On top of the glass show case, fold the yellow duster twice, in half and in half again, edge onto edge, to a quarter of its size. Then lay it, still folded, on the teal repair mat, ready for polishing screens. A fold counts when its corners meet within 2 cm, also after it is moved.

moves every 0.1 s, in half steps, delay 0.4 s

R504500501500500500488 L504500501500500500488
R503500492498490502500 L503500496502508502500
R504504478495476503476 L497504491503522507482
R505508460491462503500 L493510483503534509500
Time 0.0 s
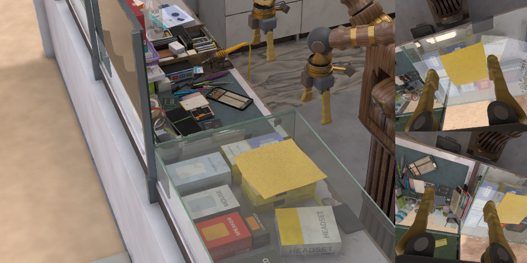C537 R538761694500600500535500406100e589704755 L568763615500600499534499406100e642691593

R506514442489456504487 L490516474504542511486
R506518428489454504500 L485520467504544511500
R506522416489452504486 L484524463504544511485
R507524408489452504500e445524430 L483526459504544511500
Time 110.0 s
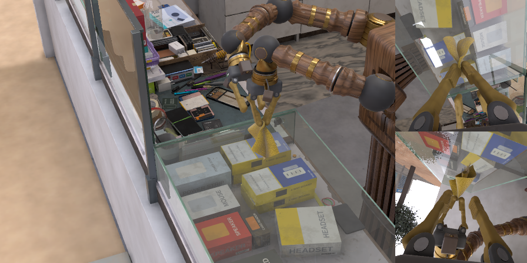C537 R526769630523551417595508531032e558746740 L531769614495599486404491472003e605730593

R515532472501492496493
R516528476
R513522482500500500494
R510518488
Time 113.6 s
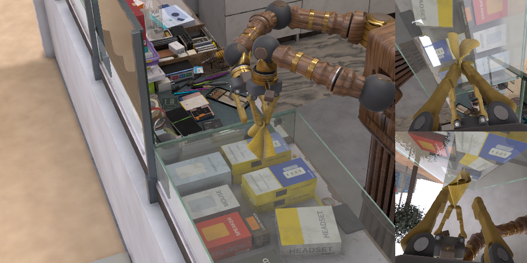C537 R528776630521545413597501524050e558752743 L531769613495599486408490463003e605730593

R543506544496524499500 L508502501505380517500e487516530
R545510534496526499500 L508500501505380517500e489516531
R544514518496526499500 L510500502505380517500e487516530
R540514503496524499500 L508500499505380517500e489516531
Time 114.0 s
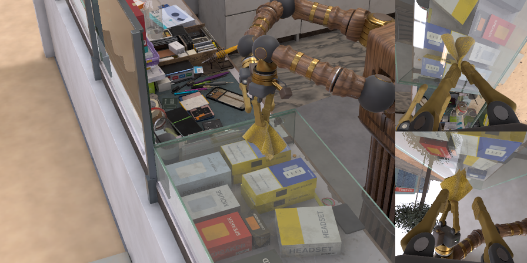C537 R532775639508542410600501510050e563750757 L531769613495599486447486416003e605731593

R532512491496524499500 L508502499507380517500e485516528
R525510486496522499500 L508502499507386517500e486518524
R516506491496516499500 L510500502504418513500
L510500500503454507500
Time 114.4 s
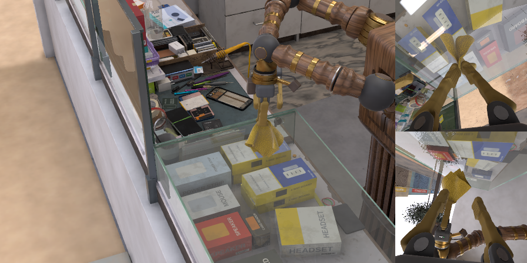C537 R538777644495540408600501495050e569746766 L531769614495599486511486402003e605730593

R508500499500504500500
hold
L508500501500498500500
hold
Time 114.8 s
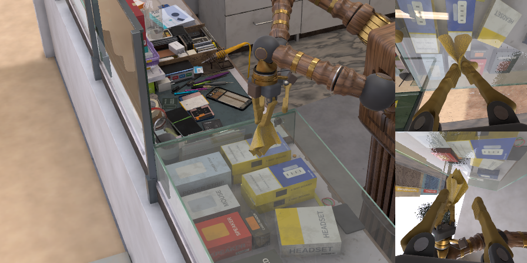C537 R541778642485537408599500484050e572731763 L531769613495599486563492423003e605730593

hold
hold
hold
hold
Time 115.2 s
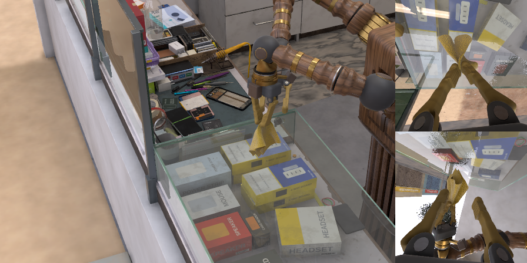C537 R541779642484537409599500483050e573729761 L531769613495599486567493426003e605730593

R508496499 L510498502
R508486499e482514489 L510490500e485508526
R508470499e482498489 L510474500e485492526
R508452499500500502500e482482489 L508454499e485476528
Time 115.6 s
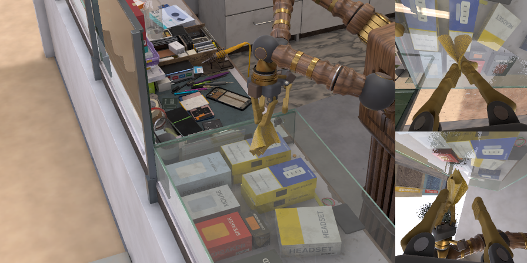C537 R541779642484538409599500483050e573729761 L531769613495599486567493426003e605730593

R508438499e481472491 L508440501e484464532
R506430499e483466491 L508434501e484458534
R506430499e483464491 L510434502e484458534
R506436499e482468489 L510438502e484460532
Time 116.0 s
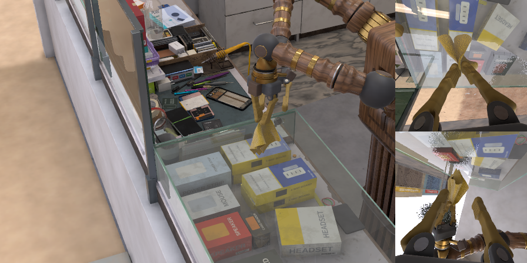C537 R541776642484538409599500483050e573727762 L531767613495599486567493426003e605728593

R508440499e480470488 L510442502e485462530
R508440499e480470488 L510442502e485462530
R508442499e480472488 L510444502e483464530
R508440499e480472488 L510444502e483464530
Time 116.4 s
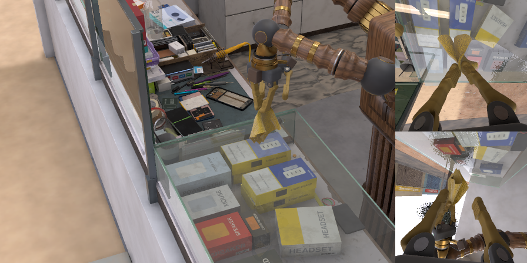C537 R541765642484537409599500483050e573718762 L531756613495599486567493426003e605718594

R508442499e478472488 L510446502e483466528
R508450499e476474486 L510454502e482468523
R508466499e476490486 L510470500e484482524
hold
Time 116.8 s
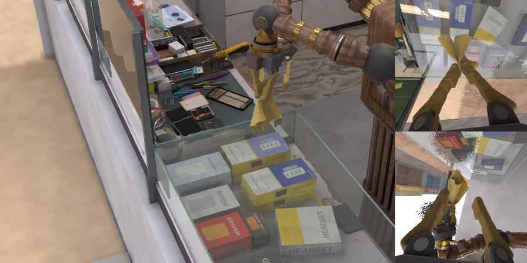C537 R541756642484537409599500483050e573708762 L531747613495599486567493426003e605709594

hold
L508498501
hold
hold
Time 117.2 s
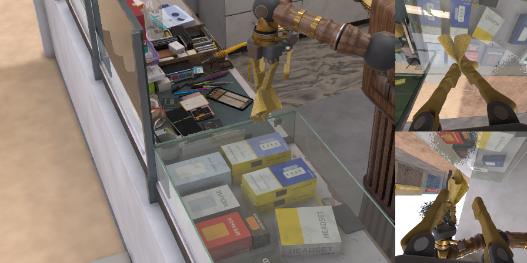C537 R541749642484537409599501483050e573699762 L531740613495599486567493426003e605700593

hold
hold
hold
hold
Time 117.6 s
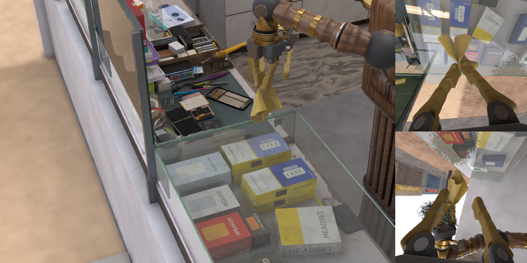C537 R541749642484537409599500483050e573699762 L531740613495599486567493426003e605699593

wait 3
R500504474498502502486
R491510446496504501500
R482520416494504501500e445516395
R478522403492506501500e443522381
R481522412492506501500e450528388
R488518427491506503500
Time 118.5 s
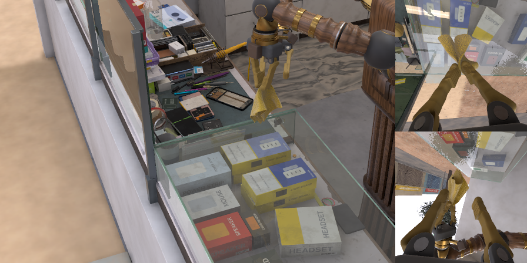C537 R541749642484537409598500483050e573698761 L531739613495599486567493426003e605699593

R497510455
R504504476496502501500
hold
R509498497
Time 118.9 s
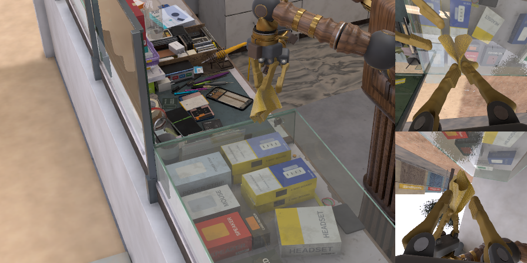C537 R536752628481534408598500480036e567696745 L531740613495599486567493426003e605699593

hold
hold
hold
hold
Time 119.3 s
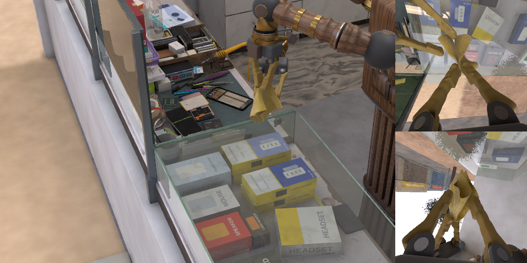C537 R534754623479531407598500478036e565697738 L531739613495599486567493426003e605699593

hold
hold
hold
hold
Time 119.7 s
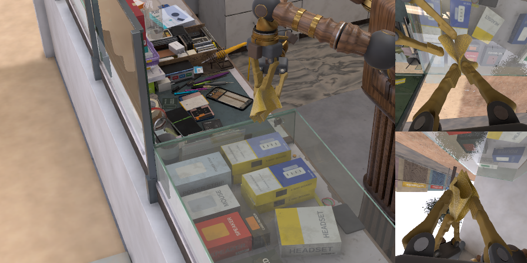C537 R534754623479531407597500478036e565697738 L531739613495599486567493426003e605699593

hold
hold
hold
hold
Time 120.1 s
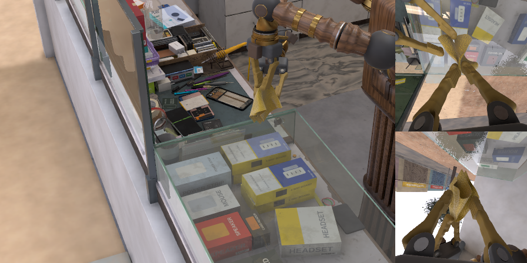C537 R534754623479531407597500478036e565697738 L531739613495599486567493426003e605699593

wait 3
R512498498500500500491
R515498496500500500477
R515498494
R511498494500500500484
R507498497
R504496501
